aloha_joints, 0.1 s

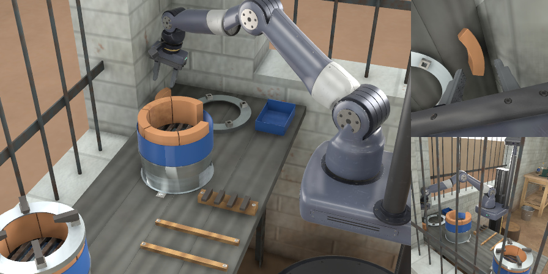R joints 21 66 37 6 64 -114, 713 -231 130, 24 0 -97, 97 1 24, 50. Torso joints 487. Base. Camera -24 1280 1073, 30 -76 -57, -93 -35 -2
[0.369, 1.160, 0.647, 0.100, 1.110, -1.986, 0.46, 0.487, 0.000, 0.000, 0.000]

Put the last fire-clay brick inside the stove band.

[0.359, 1.182, 0.642, 0.100, 1.086, -1.978, 0.42, 0.487, 0.000, 0.000, 0.000]
